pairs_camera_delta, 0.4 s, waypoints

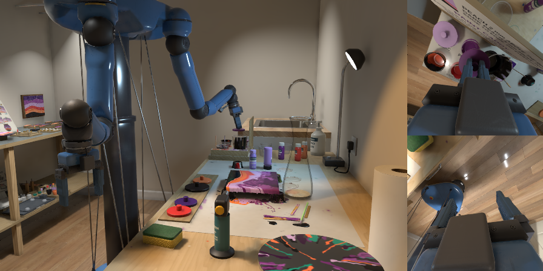R -329 162 878, 1 99 15, -60 13 -79, 94. L 215 -55 1981, 27 95 18, 15 15 -98, 16. Base. Camera 426, -1 -99 -15

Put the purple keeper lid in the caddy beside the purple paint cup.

R: position x=+0 y=+0 z=+0 | L: position x=+18 y=+44 z=+28 rotation rx=+0.4 ry=+4.2 rz=+1.0 grip=-15 | base forward=+0 left=+0 turn_left=+0.0
